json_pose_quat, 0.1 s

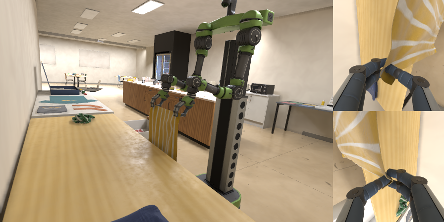R 579 -148 1052, 71 0 -71, 71 0 71, 0, tips 0 -5 142, 12 5 145, -12 3 144. L 578 157 1051, 71 0 -71, -71 0 -71, 0, tips 0 3 141, 12 -5 144, -12 -6 144. Base. Camera 1233 1046 1309, -53 -82 -21, -84 53 7
{"right": {"position": [0.579, -0.148, 1.052], "rotation": [0.269, 0.652, 0.655, 0.271], "gripper": 0.000, "thumb": [0.000, -0.005, 0.142], "index": [0.012, 0.005, 0.145], "middle": [-0.012, 0.003, 0.144]}, "left": {"position": [0.578, 0.157, 1.051], "rotation": [0.272, -0.654, 0.653, -0.269], "gripper": 0.000, "thumb": [0.000, 0.003, 0.141], "index": [0.012, -0.005, 0.144], "middle": [-0.012, -0.006, 0.144]}, "base": [0.000, 0.000, 0.000]}

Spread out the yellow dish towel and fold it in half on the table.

{"right": {"position": [0.580, -0.148, 1.052], "thumb": [0.000, 0.014, 0.130], "index": [0.012, -0.012, 0.136], "middle": [-0.012, -0.011, 0.137]}, "left": {"position": [0.579, 0.157, 1.051], "thumb": [0.000, -0.014, 0.131], "index": [0.012, 0.010, 0.136], "middle": [-0.012, 0.008, 0.137]}}
